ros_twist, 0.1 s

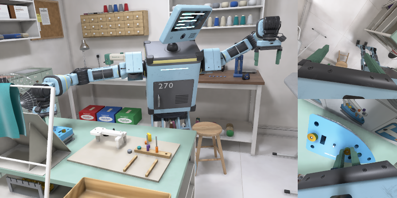R 361 -730 961, 0 -1 -100, 24 -97 1, 19. L 315 485 1226, 0 0 -100, 0 -100 0, 110. Base. Camera 1521 -241 1460, -95 5 -31, 7 100 -5

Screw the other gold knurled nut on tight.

right_twist: {linear: {x: 0.000, y: 0.000, z: 0.000}, angular: {x: 0.02, y: 0.01, z: -2.12}}
right_gripper: {position: 0.000}
left_twist: {linear: {x: 0.000, y: 0.000, z: 0.000}, angular: {x: 0.00, y: 0.00, z: 0.00}}
left_gripper: {position: 0.110}
cmd_vel: {linear: {x: 0.000, y: 0.000}, angular: {z: 0.00}}
